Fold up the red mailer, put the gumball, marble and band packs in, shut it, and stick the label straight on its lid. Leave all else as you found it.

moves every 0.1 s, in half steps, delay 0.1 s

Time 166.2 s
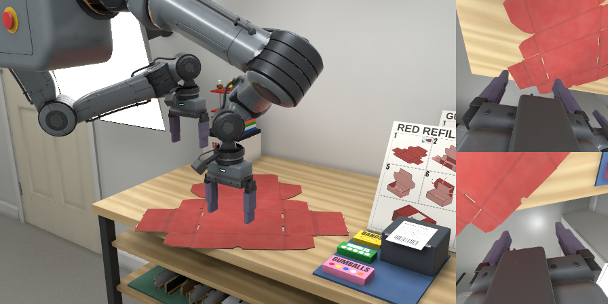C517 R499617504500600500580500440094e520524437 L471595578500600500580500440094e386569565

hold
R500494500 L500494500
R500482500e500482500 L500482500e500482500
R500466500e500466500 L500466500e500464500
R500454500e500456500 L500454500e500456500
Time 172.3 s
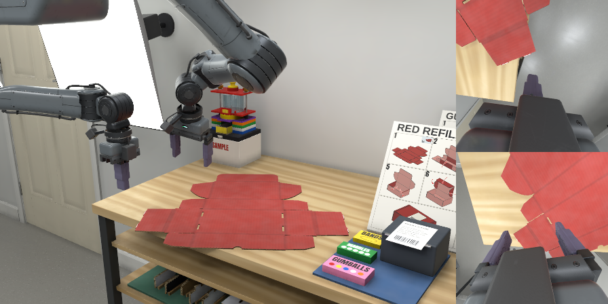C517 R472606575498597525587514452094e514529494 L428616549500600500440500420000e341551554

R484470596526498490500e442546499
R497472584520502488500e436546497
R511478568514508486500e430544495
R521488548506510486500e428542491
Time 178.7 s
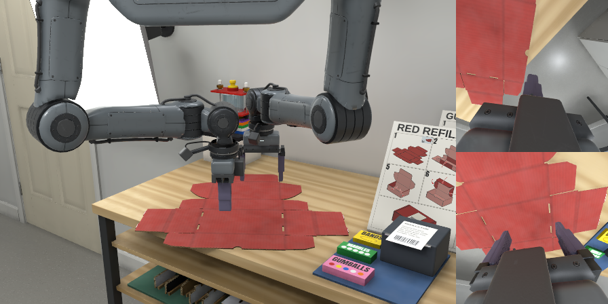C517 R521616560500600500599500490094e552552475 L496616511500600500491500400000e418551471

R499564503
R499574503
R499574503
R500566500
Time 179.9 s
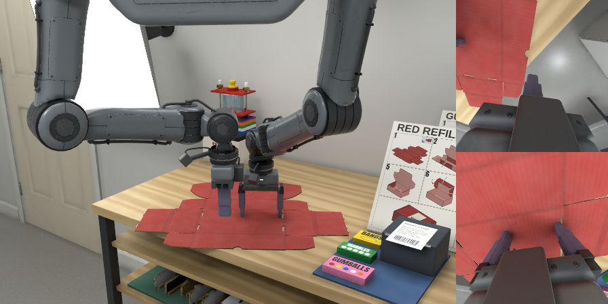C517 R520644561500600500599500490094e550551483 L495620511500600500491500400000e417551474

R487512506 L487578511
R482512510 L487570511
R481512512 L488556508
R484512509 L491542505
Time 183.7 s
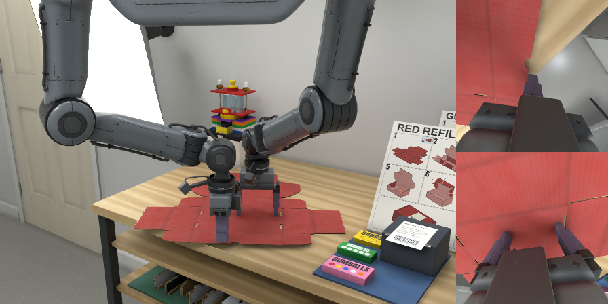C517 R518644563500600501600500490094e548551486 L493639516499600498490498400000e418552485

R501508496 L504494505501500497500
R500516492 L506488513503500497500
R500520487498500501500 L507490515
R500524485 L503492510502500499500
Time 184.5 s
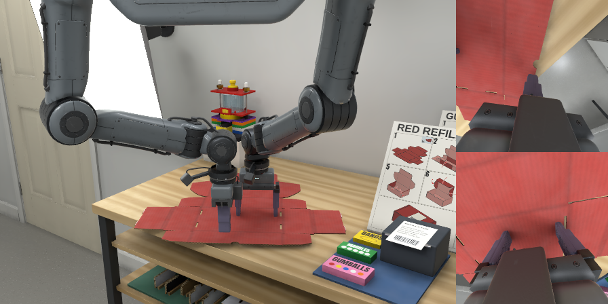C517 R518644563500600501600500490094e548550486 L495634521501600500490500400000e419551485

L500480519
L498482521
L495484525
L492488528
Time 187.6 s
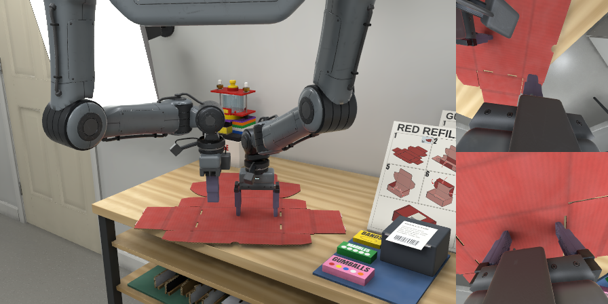C517 R518644563500600501600500490094e548550486 L489620530501600500490500400000e424552476

L527534420
L519562440
L510580465
L502584487
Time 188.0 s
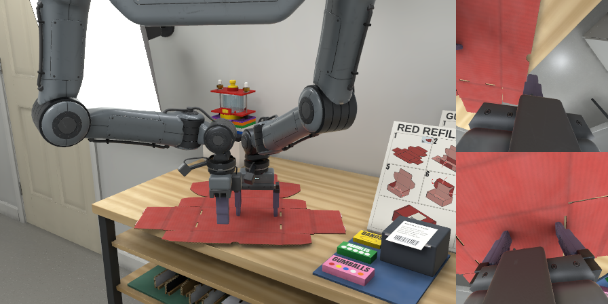C517 R518644563500600501600500490094e548550486 L494629515500600501490501401000e416551481

L499572496
L497554497
L497534497
L497516499
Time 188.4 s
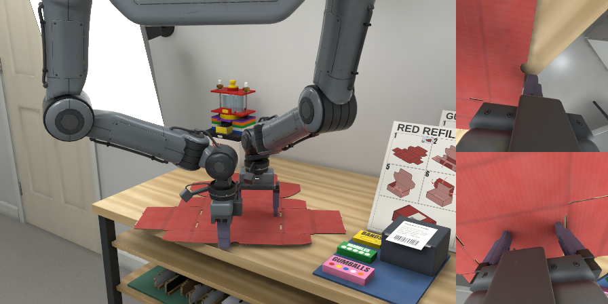C517 R518644563500600501600500490094e548550486 L494643515500600500490500401000e417551490

L499506496
hold
hold
L499500503
L499502511
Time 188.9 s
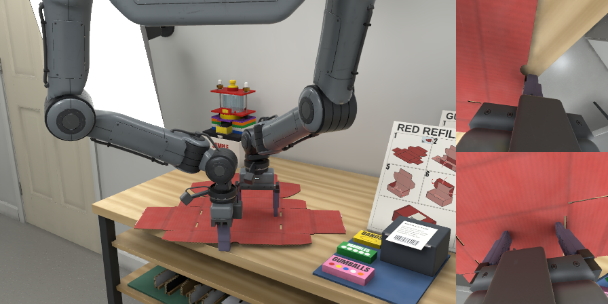C517 R518644563500600501600500490094e548550486 L495644515501600500490501401000e417551491

L500502513
L498502513
L498502515
L500500519
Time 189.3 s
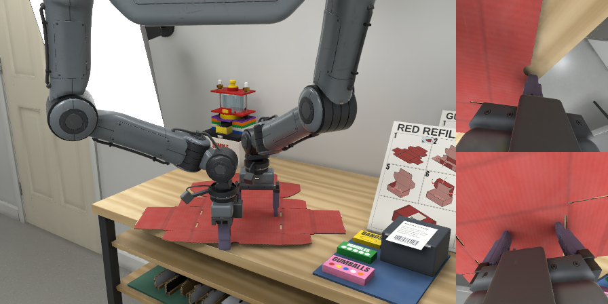C517 R518644563500600501600500490094e548550486 L495644516500600500489500401000e419551491

L500496519
L500490519
R502526485 L501484516
L500480515
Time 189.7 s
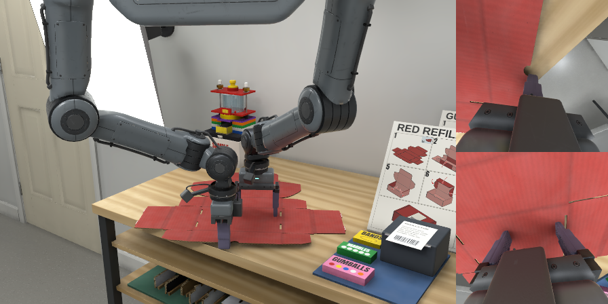C517 R517644563500600501599500490094e548550486 L494644517500600499489499401000e419551491

L500478515
L500480515
L501480516
L502478518
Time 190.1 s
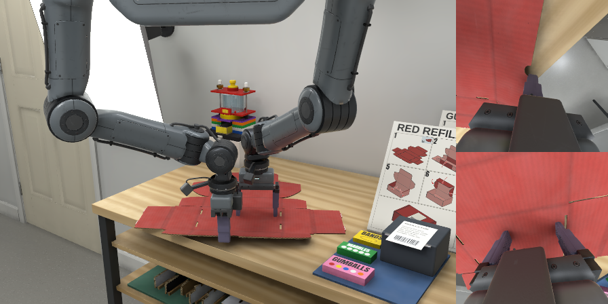C517 R517644563500600501599500490094e548550486 L495640518500600499489499401000e418551490

L502474520
L503474522
L501476525
L503478529
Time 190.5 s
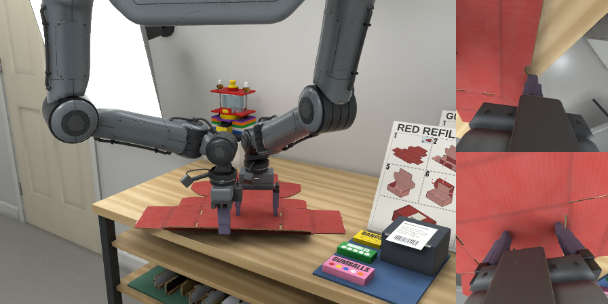C517 R517644563500600501599500490094e548550486 L495635520500600499489499401000e419551488

L503480530
L503480535
L499484538
L494490540
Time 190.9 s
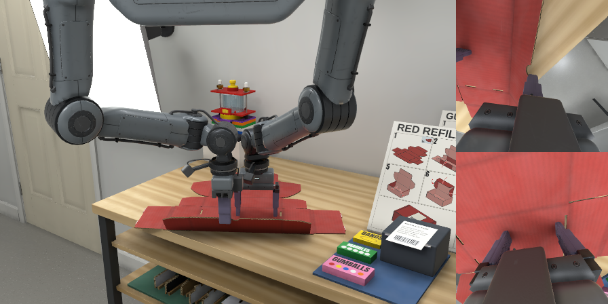C517 R517644563500600501599500490094e548550486 L495631524501600499489499401000e421552486

L488498542
L483500541
L475506541
L465512542
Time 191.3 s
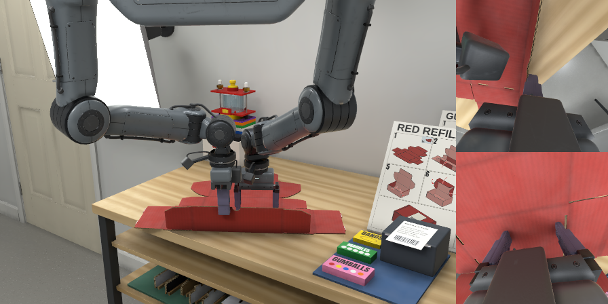C517 R517644563500600501599500490094e548550486 L494628534501600500489500401000e424552488

L459516544
L457518545
L459524544
L464526539
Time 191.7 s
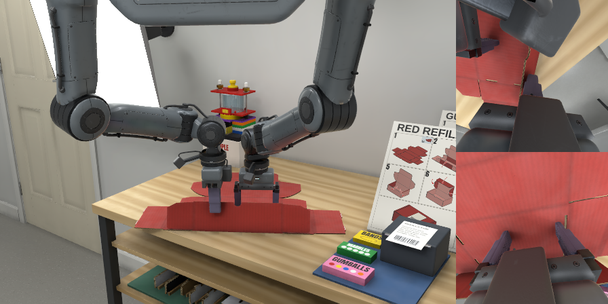C517 R517644563500600501599500490094e548550486 L488631543501600500489500401000e422551492

L476518522
L486508509
hold
hold
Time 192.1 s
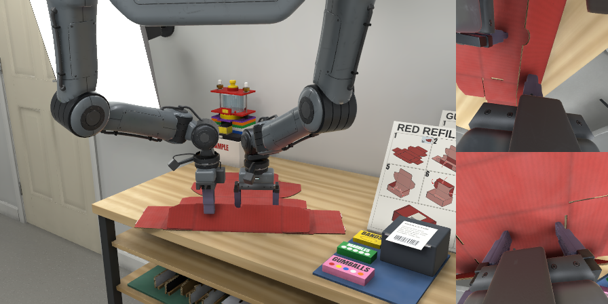C517 R517644563500600501599500490094e548550486 L485634548502600500489500401000e421550496

hold
hold
hold
L478484476501500504500
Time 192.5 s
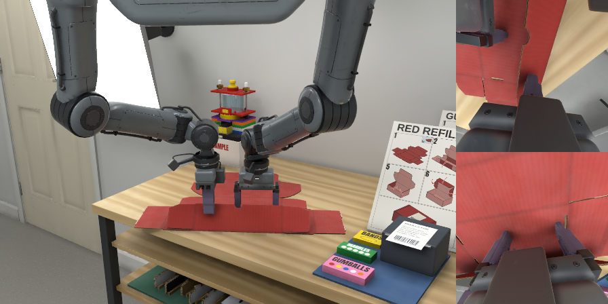C517 R517644563500600501599500490094e548550486 L485635548502600500489500401000e421550496

L465468448501496504500
L458480425501472502500
L457500421500444500500
L456514428498424501500
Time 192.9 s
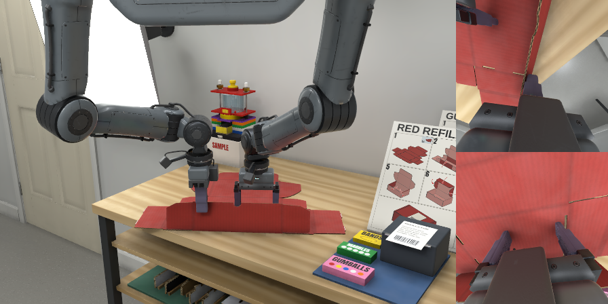C517 R517644563500600501599500490094e548550486 L479630539501600501498501400000e416551485

L461520441498414501500
L463526463500410500500
L467530483500410500500
L473532500498412501500
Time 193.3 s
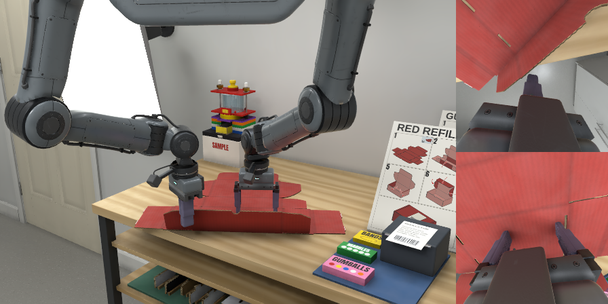C517 R517644563500600501599500490094e548550486 L470634527501600500557500418000e408549470

L475532508500412500500
L478530511500418500500
L478528511500430500500
L479516526500458500500
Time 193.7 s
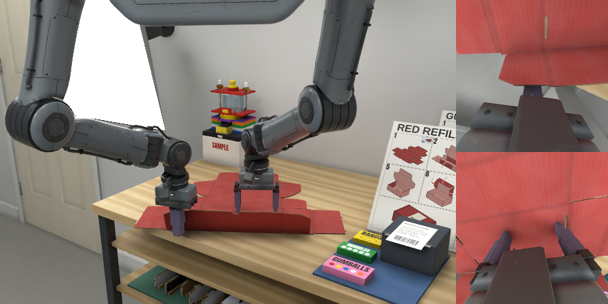C517 R517644563500600501599500490094e548550486 L465641529501600500595499470000e414549464

L477506539
L483500552
L490500555
L505500557
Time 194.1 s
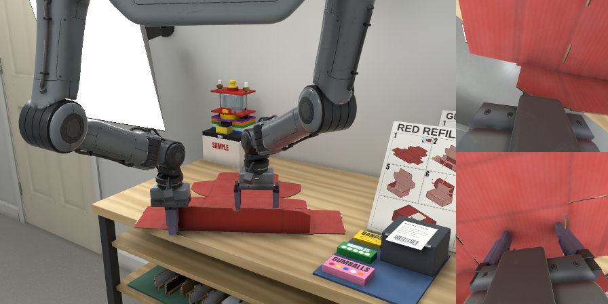C517 R517644563500600501599500490094e548550486 L461643536501600500599499489000e419551466

L518500557
L535498552
L547500542
L554500525
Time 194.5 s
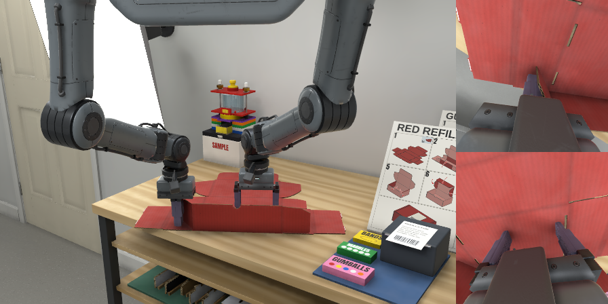C517 R517644563500600501599500490094e548550486 L465643550501600500599499488000e425552477

L556500512
L556500497
L552500486
L546502473
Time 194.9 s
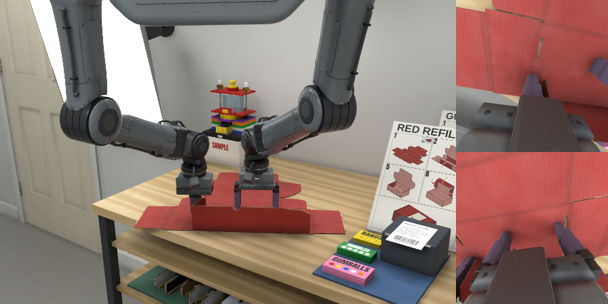C517 R517644563500600501599500490094e548550486 L477643554501600500599499488000e431553484

L541502464
L529502459
L519502460
L509502474
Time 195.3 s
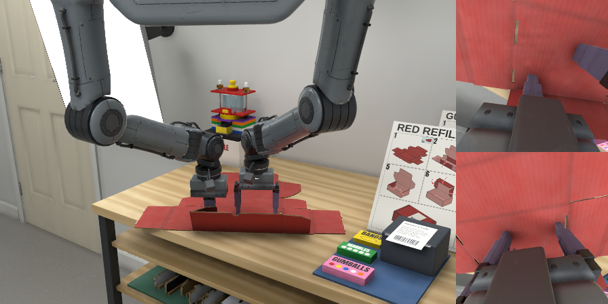C517 R517644563500600501599500490094e548550486 L486643548501600500599499488000e433553483

L503500489
hold
L500500494
L496500499
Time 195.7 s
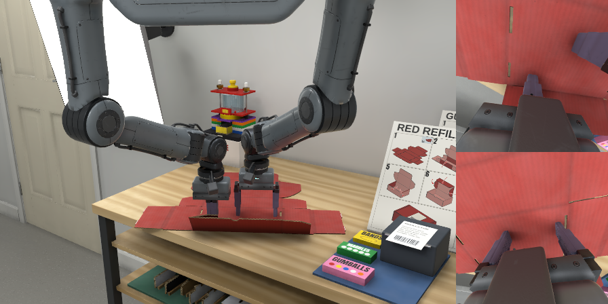C517 R517644563500600501599500490094e548550486 L487643545501600500599499488000e432553481

L474498525
L449494552
L433492554
L430492545
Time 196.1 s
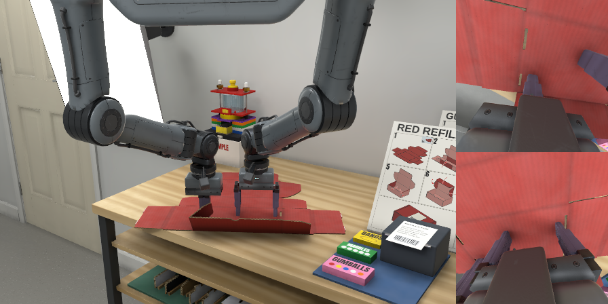C517 R517644563500600501599500490094e548550486 L480642553501600500599499488000e432553483

L435494554
L446494574
L450494583
L452496582
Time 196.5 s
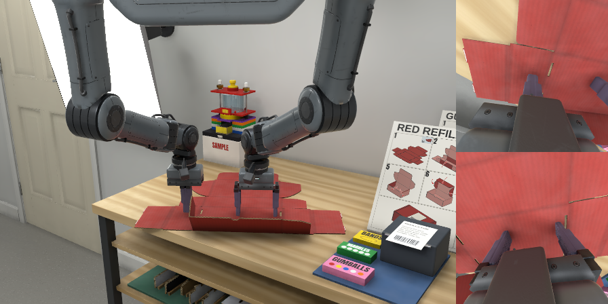C517 R517644563500600501599500490094e548550486 L468641565501600500599499488000e431552489

L456498579
L463502575
L475512560
L490520541
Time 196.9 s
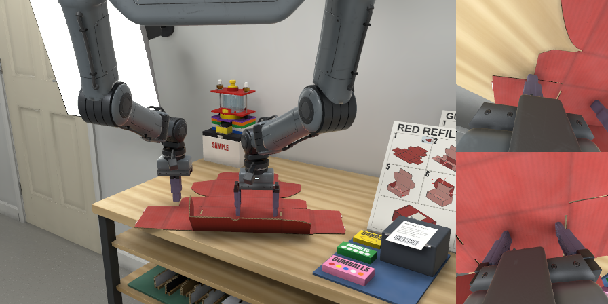C517 R517644563500600501599500490094e548550486 L459640585501600500599499488000e433549505

L497522518
L501518502
L505512496
L513506494
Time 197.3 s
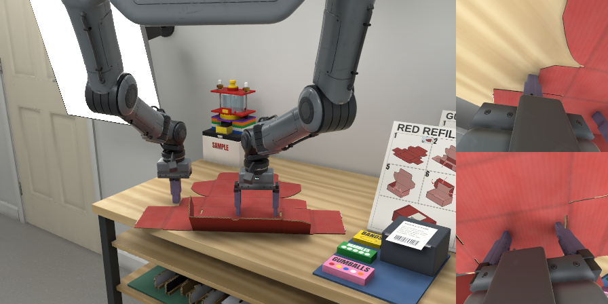C517 R517644563500600501599500490094e548550486 L458644590501600500599499488000e434546514

L513502494
L513502494500500500500
L515498493
L515492493
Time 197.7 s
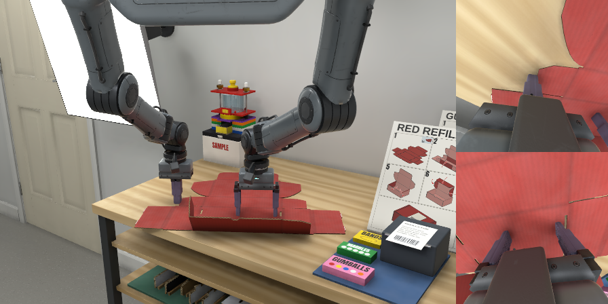C517 R517644563500600501599500490094e548550486 L459644590499600500599501489000e435545514

L515486493
L515482493
L517480495
L519478494
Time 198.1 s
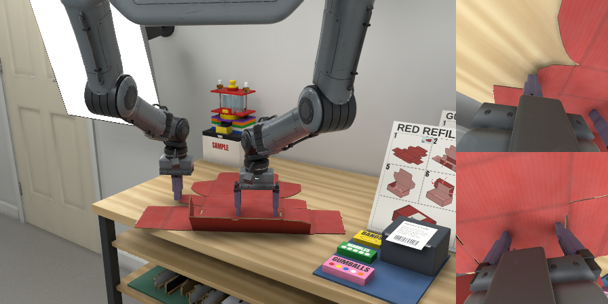C517 R517644563500600501599500490094e548550486 L459642590499600500599501488000e435546513

L523474493
L527474494
L531476492
L533478492
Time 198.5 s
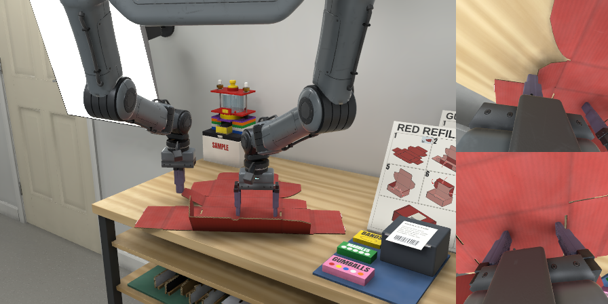C517 R517644563500600501599500490094e548550486 L462635589499600500599501489000e435547510

L537480491
L541482491
L547490489
R501502497500500500500 L495502497500500500500
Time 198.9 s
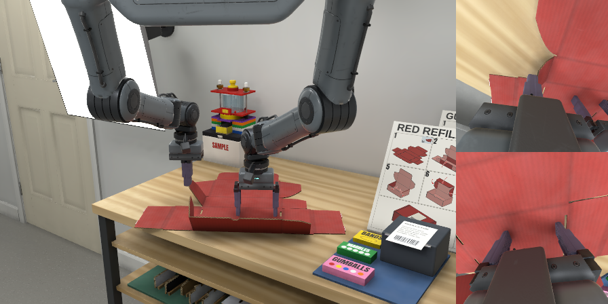C517 R517644563500600501599500490093e548551486 L469630589500600500599500488000e437548508

hold
L482502502
hold
R502502499
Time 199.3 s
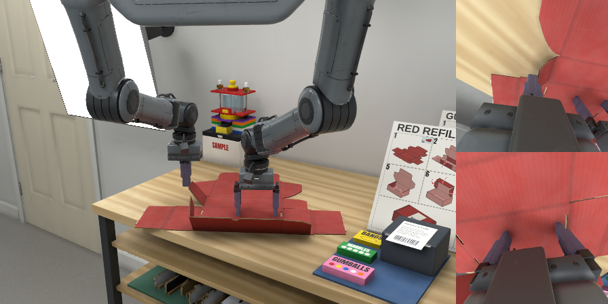C517 R518644563500600500599500490094e548551486 L467630589500600500599500488000e437548508

hold
L501502497
R501508496 L514500498
R501516491 L528498495
R503520489498498501500 L532496494
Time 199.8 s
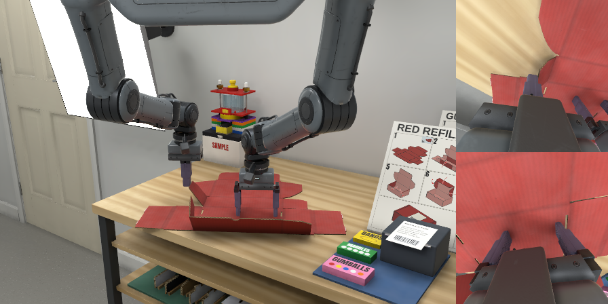C517 R518644563500600501599500490094e548550486 L467630588500600500599501488000e437548508

R504526486 L527498494
L532504494
L540508494
L542512493
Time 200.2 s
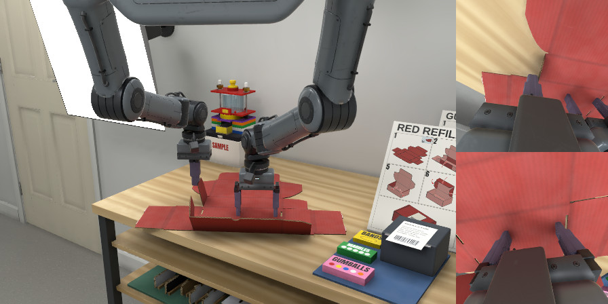C517 R518644563500600500599500490094e548550486 L473629588500600500599500488000e440547509

L537516492
L533520492
L531520492
L530522495
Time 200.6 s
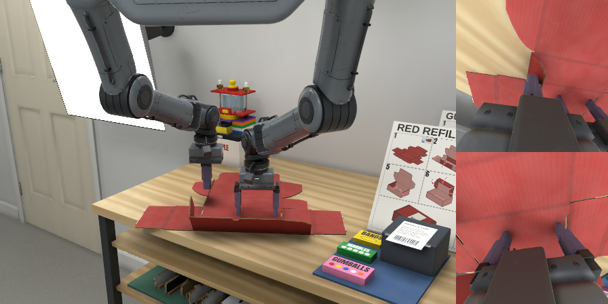C517 R518644563500600500599500490094e548550486 L483633587500600500599500488000e444546511

L525526494
L519530494
L515532495
L509522495
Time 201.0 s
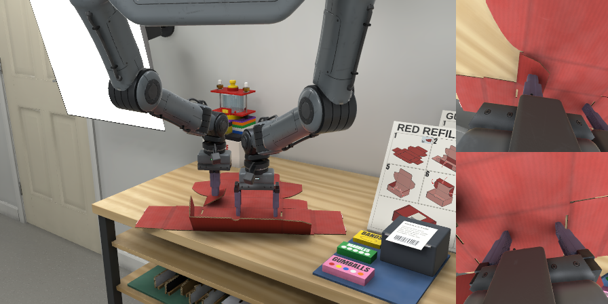C517 R518644563500600500599500490094e548550486 L488638586500600500599501488000e448543515

hold
hold
hold
hold
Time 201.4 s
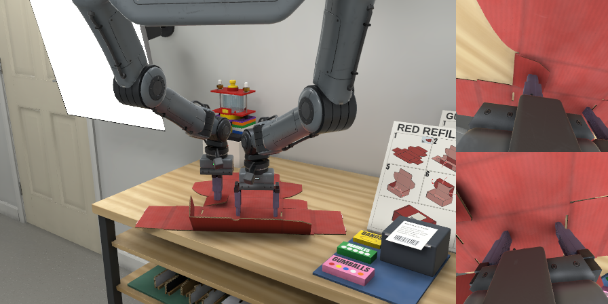C517 R518644563500600500599500490094e548550486 L490641586500600500599500488000e450542517

hold
L501504497
hold
hold
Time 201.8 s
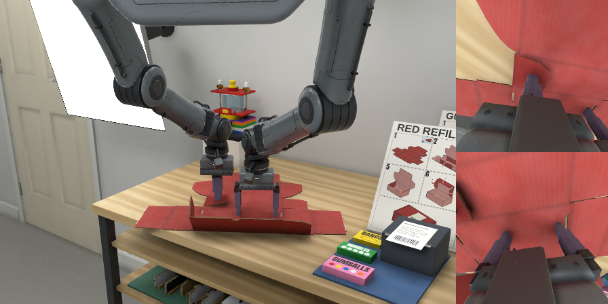C517 R518644563500600500599500490094e548550486 L490641586500600500599500488000e450542517

hold
L492476496
L480454498
L460454500
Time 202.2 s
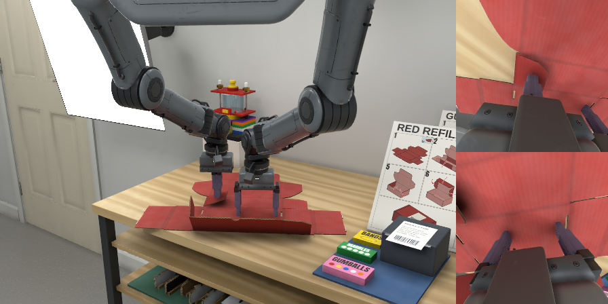C517 R518644563500600500599500490094e548550486 L489637586500600500599500488000e449543516

R505524488 L448464495
R511510496500502500500 L463480463
R520490504500504500460 L492496429498500501540
R532460494500504500460 L523510428498500501540
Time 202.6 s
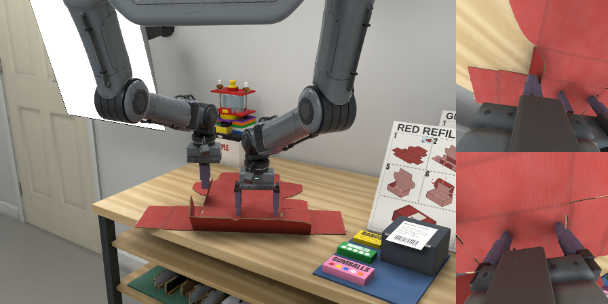C517 R518644563500600500599500489094e548551486 L481631582500600500599500488000e442548507

R530430482500500500460 L544516446500500500540
R530418470 L552518452500500500540
R531420459 L551522450500500500540
R532434442 L544528459500500500540
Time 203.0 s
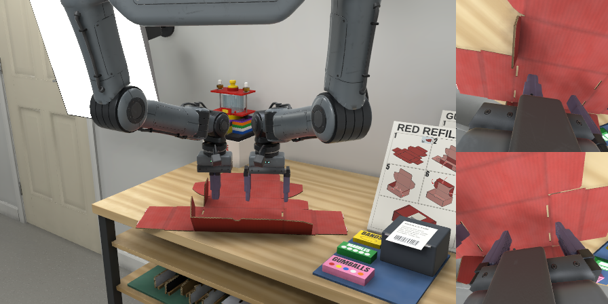C517 R525629558500600500599500488094e553552476 L490634569500600500599500488000e441550498

R531452425 L532534469500500500540
R527472414 L517536482499500498540
R525486406500500500460 L506534494499500498540
R523490405500500500460 L500524500500500500540
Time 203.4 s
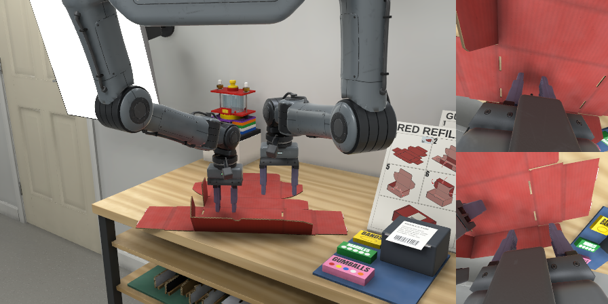C517 R532620541500600500599500488061e558552458 L496641563500600500599500488042e444550498

R523492405500500500460 L500516500500500500540
R523494405498500501460 L499514496500500500530
R522504409498500501461 L496514495
R517536434 L491520490
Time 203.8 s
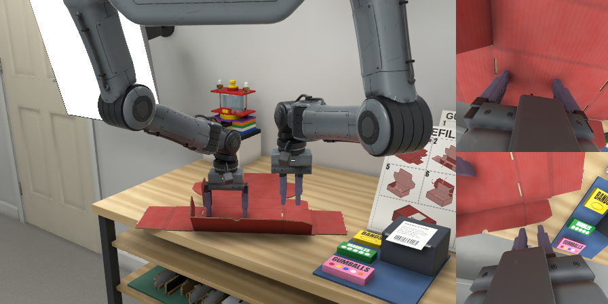C517 R537618520500600500599500488017e565547438 L497644563500600500599500488093e446550499

R511570461 L488526487
R508588491 L487526485
R506588513
R505574530
